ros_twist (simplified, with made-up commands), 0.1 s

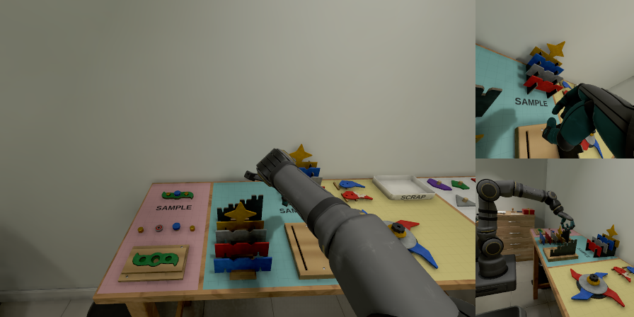R 485 -12 125, 8 -6 -99, 72 -69 10, 2, tips 14 29 90, 15 51 92, 5 37 62. Base. Camera 30 155 529, 87 -4 -50, -4 -100 0

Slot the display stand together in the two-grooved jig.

twist: {linear: {x: 0.049, y: 0.092, z: 0.007}, angular: {x: 0.08, y: 0.01, z: 0.79}}
gripper: {position: 0.002}
thumb: {thumb_x: 0.000, thumb_y: 0.000, thumb_z: 0.000}
index: {index_x: 0.000, index_y: 0.000, index_z: 0.000}
middle: {middle_x: 0.000, middle_y: 0.000, middle_z: 0.000}
cmd_vel: {linear: {x: 0.000, y: 0.000}, angular: {z: 0.00}}
